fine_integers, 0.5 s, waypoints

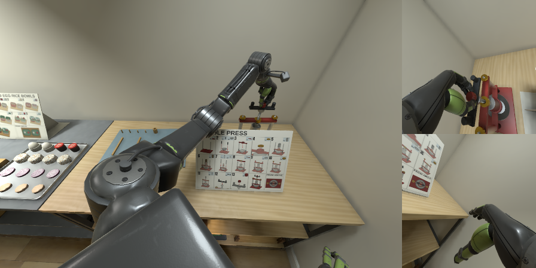R 367 -135 72, 58 0 -81, 81 -2 58, 96, tips 15 -12 123, 21 106 124, 4 106 125, -13 107 122, -28 104 102. L 680 330 312, -1 0 -100, -100 8 1, 17, tips 15 -31 124, 23 -62 125, 6 -63 124, -10 -43 56, -22 -42 51. Base. Head 51 43. Camera 74 65 647, 46 57 -68, 78 -63 0
36732,-13474,7160,18804,18507,6041,9600,1494,-1208,12305,2112,10568,12423,394,10635,12531,-1255,10672,12162,-2815,10438,10222,68001,32951,31151,21244,-23054,-108,1658,1527,-3057,12419,2321,-6155,12498,572,-6276,12401,-1013,-4327,5557,-2193,-4203,5127,0,0,0,8951,7423

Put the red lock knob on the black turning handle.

36770,-13487,7140,18799,18504,6028,9600,1492,-1200,12307,2113,10562,12425,393,10631,12533,-1256,10666,12164,-2815,10434,10224,68168,33122,31101,22188,-22115,-5,2385,1476,-2698,12434,2336,-6476,12523,568,-6668,12424,-1044,-4273,5571,-2145,-4178,5152,0,4,3,8922,7409
